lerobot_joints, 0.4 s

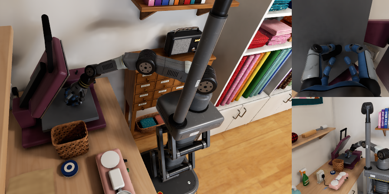R joints -59 75 45 31 29 -3, 302 590 124, 6 60 -80, 76 49 42, 36, tips 0 -26 122, 23 0 122, 0 23 122, -27 0 123. Torso joints 342. Camera -476 576 925, 61 -35 -71, -39 -91 12
{"j1.pos": -59.4, "j2.pos": 74.7, "j3.pos": 45.1, "j4.pos": 30.8, "j5.pos": 29.5, "j6.pos": -2.8, "grip.pos": 29, "thumb_x.pos": 0.0, "thumb_y.pos": -26.4, "thumb_z.pos": 122.5, "index_x.pos": 23.3, "index_y.pos": 0.0, "index_z.pos": 121.7, "middle_x.pos": 0.0, "middle_y.pos": 23.1, "middle_z.pos": 121.8, "ring_x.pos": -27.2, "ring_y.pos": 0.0, "ring_z.pos": 122.7, "t1.pos": 342.0}

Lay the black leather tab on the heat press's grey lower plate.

{"j1.pos": -59.2, "j2.pos": 71.4, "j3.pos": 49.8, "j4.pos": 32.4, "j5.pos": 28.4, "j6.pos": -4.8, "grip.pos": 71, "thumb_x.pos": 0.0, "thumb_y.pos": -56.0, "thumb_z.pos": 122.1, "index_x.pos": 46.5, "index_y.pos": 0.0, "index_z.pos": 123.5, "middle_x.pos": 0.0, "middle_y.pos": 48.1, "middle_z.pos": 122.8, "ring_x.pos": -51.1, "ring_y.pos": 0.0, "ring_z.pos": 123.2, "t1.pos": 342.0}
